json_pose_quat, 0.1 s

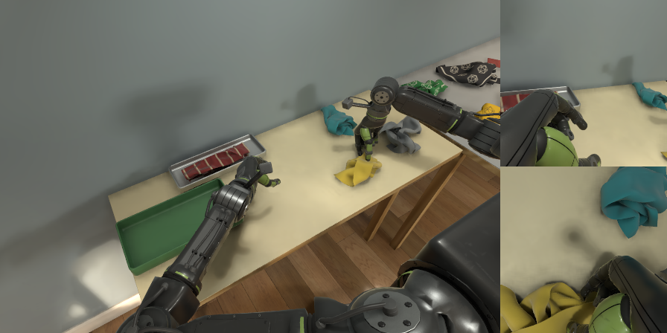R 468 -262 813, -57 27 -78, 71 -33 -63, 21, tips 15 21 124, 15 72 125, 7 43 74, -10 40 66, -21 39 59. L 496 81 899, -1 -76 -65, -99 11 -12, 22, tips 15 -21 124, 15 -72 125, 6 -43 74, -10 -40 66, -21 -39 59. Base. Camera 53 390 1515, 59 -32 -74, -50 -87 -2
{"right": {"position": [0.468, -0.262, 0.813], "rotation": [0.283, -0.795, -0.506, 0.177], "gripper": 0.021, "thumb": [0.015, 0.021, 0.124], "index": [0.015, 0.072, 0.125], "middle": [0.007, 0.043, 0.074], "ring": [-0.010, 0.040, 0.066], "little": [-0.021, 0.039, 0.059]}, "left": {"position": [0.496, 0.081, 0.899], "rotation": [0.273, 0.584, -0.694, 0.319], "gripper": 0.022, "thumb": [0.015, -0.021, 0.124], "index": [0.015, -0.072, 0.125], "middle": [0.006, -0.043, 0.074], "ring": [-0.010, -0.040, 0.066], "little": [-0.021, -0.039, 0.059]}, "base": [0.000, 0.000, 0.000]}

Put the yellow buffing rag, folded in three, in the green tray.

{"right": {"position": [0.468, -0.266, 0.815], "rotation": [0.280, -0.796, -0.506, 0.178], "middle": [0.006, 0.043, 0.074]}, "left": {"index": [0.015, -0.073, 0.125], "little": [-0.021, -0.039, 0.060]}}
